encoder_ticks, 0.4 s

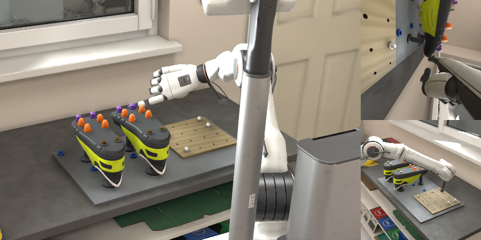R joints 21 47 68 50 84 153, 858 -57 132, 85 25 -47, -28 96 0, 0, tips 38 119 124, 38 204 138, 8 58 91, -14 54 83, -32 53 77. Torso joints 395. Base. Camera -916 758 981, 80 -42 -44, -45 -89 4
2292,2583,2825,2616,3002,3789,0,38,119,124,38,204,138,8,58,91,-14,54,83,-32,53,77,395,0,0,2048

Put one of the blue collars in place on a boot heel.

2322,2613,2871,2560,3105,3543,0,38,119,124,38,203,138,8,57,91,-14,54,83,-32,53,77,395,0,0,2048
